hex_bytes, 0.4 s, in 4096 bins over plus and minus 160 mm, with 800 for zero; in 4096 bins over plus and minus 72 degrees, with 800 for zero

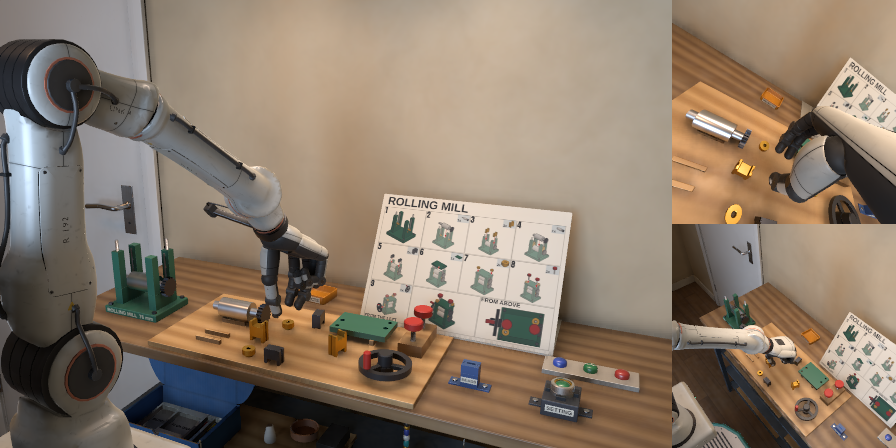R -103 511 1178, -5 100 -1, 54 4 84, 36, tips 21 38 177, 34 95 178, 9 95 178, -14 57 94, -30 56 85. Base. Camera 609, 0 28 96, 100 0 0

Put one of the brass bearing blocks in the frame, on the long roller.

8557D97ED8077FD8EFBDF800800800800800800800800800800800800800800800800800800
